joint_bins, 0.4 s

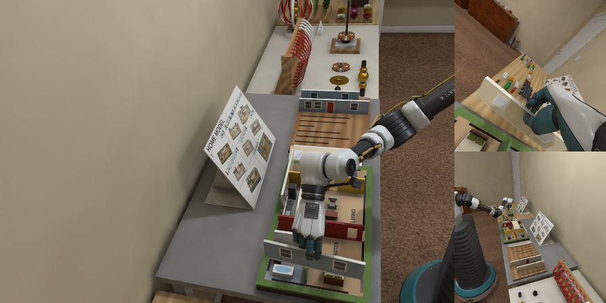R joints 28 42 75 58 -64 -28, 567 -488 209, 17 4 -99, 95 26 17, 2, tips 16 40 123, 23 58 125, 5 57 125, -10 40 60, -21 39 54. Torso joints 449. Base. Camera 1179 -265 1078, -63 -46 -62, -51 85 -12

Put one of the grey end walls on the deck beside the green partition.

132 117 82 155 150 68 0 128 128 128 128 128 128 128 128 128 128 128 128 128 128 128 128 128 128 128
